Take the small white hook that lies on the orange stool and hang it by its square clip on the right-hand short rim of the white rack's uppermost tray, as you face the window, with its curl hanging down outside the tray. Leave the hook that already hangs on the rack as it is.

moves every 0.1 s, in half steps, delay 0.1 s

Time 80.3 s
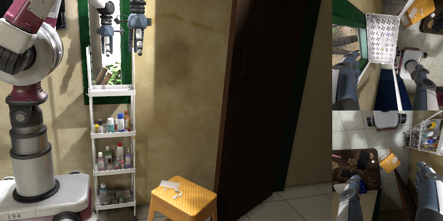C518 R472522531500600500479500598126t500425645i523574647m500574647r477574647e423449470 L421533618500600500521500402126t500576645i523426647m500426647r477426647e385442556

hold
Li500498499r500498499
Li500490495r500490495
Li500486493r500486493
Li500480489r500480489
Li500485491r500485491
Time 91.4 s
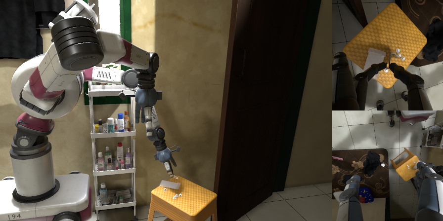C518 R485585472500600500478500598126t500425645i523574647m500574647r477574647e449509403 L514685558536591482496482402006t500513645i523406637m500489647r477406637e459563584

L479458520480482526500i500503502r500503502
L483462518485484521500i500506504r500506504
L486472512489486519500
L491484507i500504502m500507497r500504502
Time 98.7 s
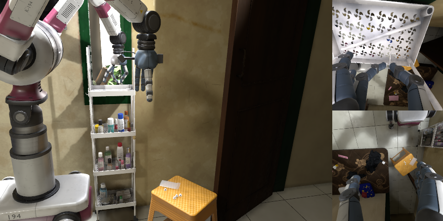C518 R484553472500600500479500598126t500425645i523574647m500574647r477574647e431458425 L438571620501599490598501521006t500513645i523417642m500490647r477417643e407455582

L584504523497500505500t500495498i500498499m500508497r500498499
L561504515496500502500r500499500
L539508509i500501501r500501500
L525510505m500507497
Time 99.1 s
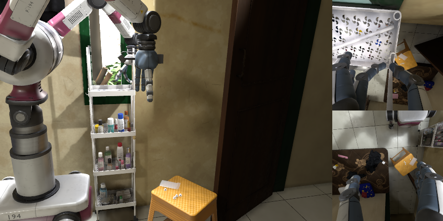C518 R485553472500600500478500598126t500425645i523574647m500574647r477574647e431458426 L454572626497599486598506520006t500513645i523415642m500490647r477415642e417465586

L511510502t500497499i500499500m500505498r500499499
L504506500i500497498r500496498
Li500495497r500494497
hold
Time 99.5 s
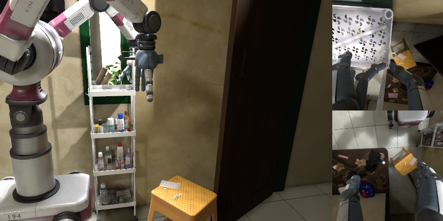C518 R485553472500600500479500598126t500425645i523574647m500574647r477574647e431458426 L458574627497599485598506520006t500513645i523415642m500489647r477415641e419468587

hold
L499512502498500503500i500498498r500498499
L499522502499498506500
L499526502
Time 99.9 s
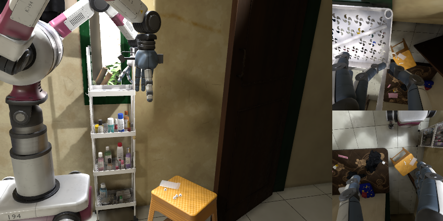C518 R484553472500600500479500598126t500425645i523574647m500574647r477574647e431458426 L458575627496599485598507520006t500513645i523411639m500489647r477411639e419468588

L500520500
L498514499
L498512499
L500512500
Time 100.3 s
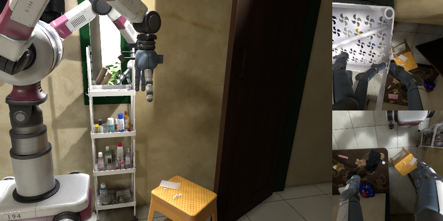C518 R484553472500600500478500598126t500425645i523574647m500574647r477574647e431458426 L457579627495599485597509521006t500513645i523410638m500489647r477410639e421471589

L500512500
L500510500
L500512500
L500514500
